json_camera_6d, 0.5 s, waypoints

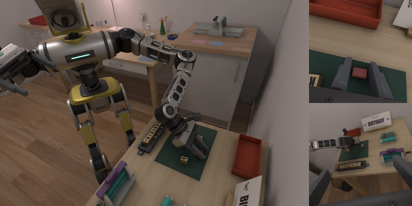R -344 -75 519, 89 44 9, -30 74 -61, 110. L 181 182 659, 69 71 16, -46 60 -66, 31. Base. Camera 605, -8 -77 -64
{"right": {"position": [-0.344, -0.075, 0.519], "rotation": [0.329, -0.517, -0.790, -0.303, 0.735, -0.607], "gripper": 0.110}, "left": {"position": [0.181, 0.182, 0.659], "rotation": [0.556, -0.380, -0.739, -0.463, 0.597, -0.655], "gripper": 0.031}, "base": [0.000, 0.000, 0.000]}

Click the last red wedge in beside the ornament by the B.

{"right": {"position": [-0.344, -0.075, 0.519], "rotation": [0.329, -0.517, -0.790, -0.303, 0.735, -0.607], "gripper": 0.110}, "left": {"position": [0.181, 0.183, 0.660], "rotation": [0.556, -0.380, -0.739, -0.463, 0.596, -0.655], "gripper": 0.000}, "base": [0.000, 0.000, 0.000]}
